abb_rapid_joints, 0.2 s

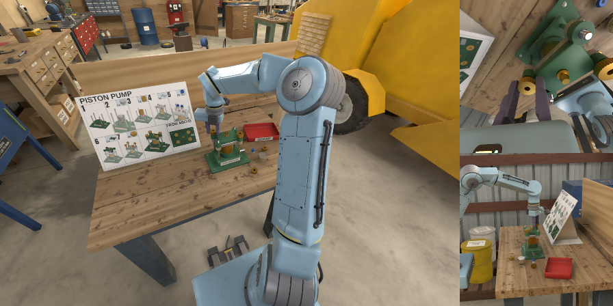R joints 36 31 52 93 -49 81 -148, 563 -14 152, 1 0 -100, -56 -83 0, 27. Torso joints 381. Base. Camera 17 153 573, 67 -28 -69, -38 -92 0
MoveAbsJ [36.3,30.9,51.9,93.0,-49.2,81.1,-148.0], vmax, fine, tool0;
g_MoveTo 26.7;
Set_torso [381.0];
Set_base [0.0,0.0,0.0];

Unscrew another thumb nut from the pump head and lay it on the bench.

MoveAbsJ [37.8,32.7,55.3,92.1,-52.8,83.1,-166.6], vmax, fine, tool0;
g_MoveTo 18.0;
Set_base [0.2,0.0,0.0];
